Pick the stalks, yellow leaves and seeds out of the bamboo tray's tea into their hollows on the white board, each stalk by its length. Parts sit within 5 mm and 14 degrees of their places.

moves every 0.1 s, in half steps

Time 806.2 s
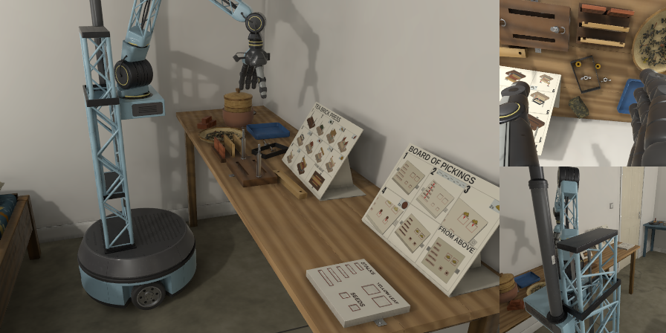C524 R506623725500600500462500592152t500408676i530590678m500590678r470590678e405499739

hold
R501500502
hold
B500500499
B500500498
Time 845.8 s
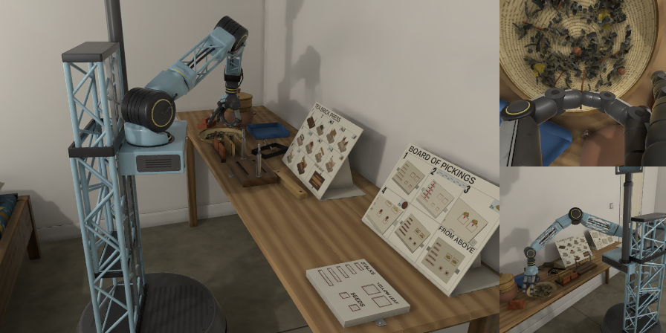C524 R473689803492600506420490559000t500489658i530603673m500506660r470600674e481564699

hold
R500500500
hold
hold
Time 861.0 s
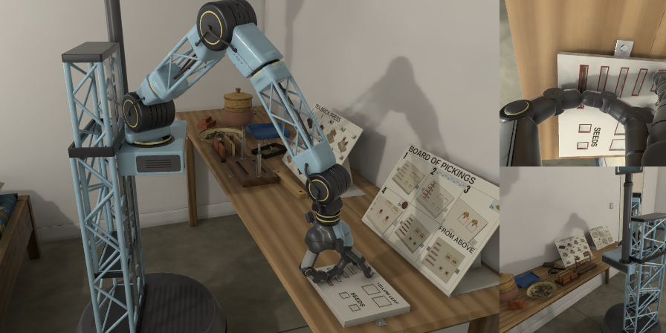C524 R554695486507600503593492536000t500487658i530605671m500508660r470606671e488540531

Rt500495500i500509495m500507500r500508494
Rt500497500i500513492r500514491
Rt500499500i500514490r500514490
Ri500510492r500510492
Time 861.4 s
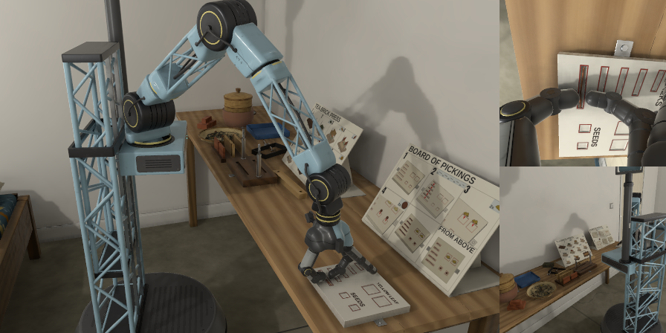C524 R554695486507600503593492536007t500483658i530619662m500514660r470619662e488540531

Ri500507494r500505496
Rr500505496
Rr500505496
hold
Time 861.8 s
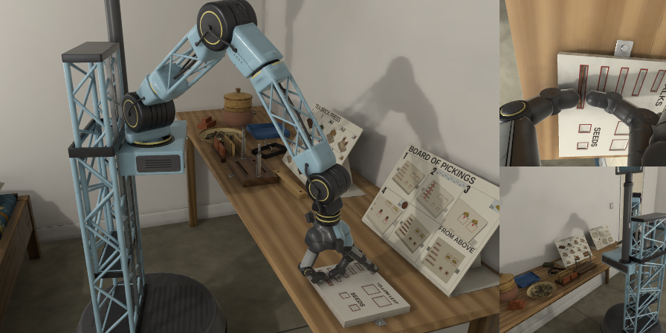C524 R554695486507600503593492536008t500483658i530624658m500514661r470623658e488540531

Ri500501499
Rr500501499
hold
hold
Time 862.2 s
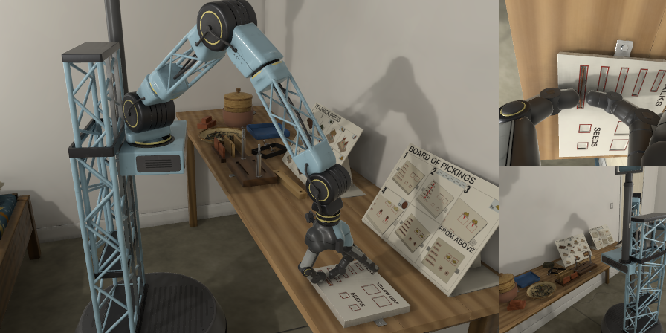C524 R554695486507600503593492536008t500483658i530624657m500514661r470624657e488540531

hold
hold
hold
hold
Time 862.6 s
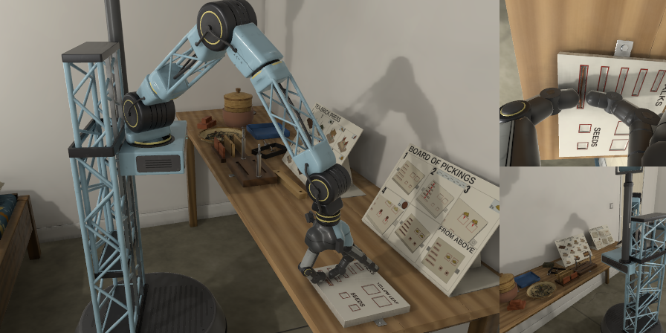C524 R554695486507600503593492536008t500483658i530624657m500514661r470624657e488540531

hold
hold
hold
hold
